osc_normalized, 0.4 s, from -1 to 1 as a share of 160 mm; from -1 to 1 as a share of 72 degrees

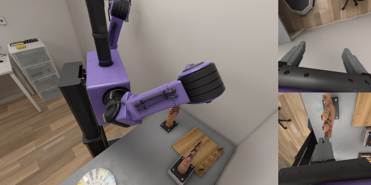R 411 -100 272, -23 9 -97, 41 -89 -18, 2. L 250 500 597, 0 0 -100, 0 100 0, 94. Base. Camera 45 -566 816, 22 72 -66, 96 -28 1

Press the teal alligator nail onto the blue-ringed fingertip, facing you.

[0.002, 0.002, -0.057, 0.000, 0.000, 0.000, 0.99, 0.000, 0.000, 0.000, 0.000, 0.000, 0.000, -1.00, 0.000, 0.000, 0.000]
